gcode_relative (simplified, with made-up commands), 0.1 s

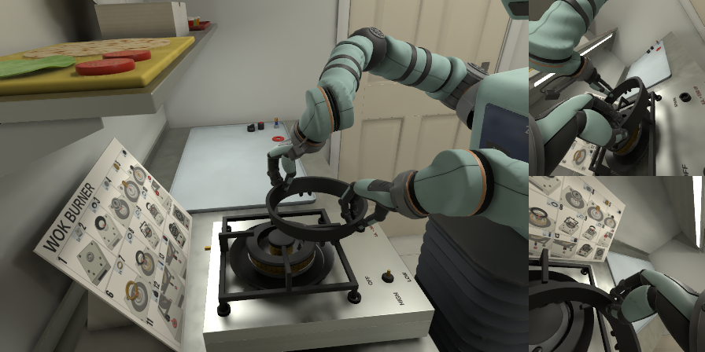R 566 -23 208, 0 0 -100, 58 -81 0, 0, tips 14 33 103, 21 46 105, 5 46 105. L 462 118 207, 18 -25 -95, -55 77 -31, 2, tips 13 -33 103, 19 -48 105, 5 -47 104. Base. Camera 648 551 537, -7 -88 -47, -99 10 -4

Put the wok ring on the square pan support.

T1 G91 G1 X12.2 Y0.7 Z1.0 A-0.1 B0.1 C-0.4 S0.0
T1 M100 (index) -0.6 -0.3 0.9
T1 M100 (middle) 0.3 1.4 0.8
T2 G91 G1 X11.8 Y2.1 Z0.8 A-0.1 B0.2 C-0.4 S0.0
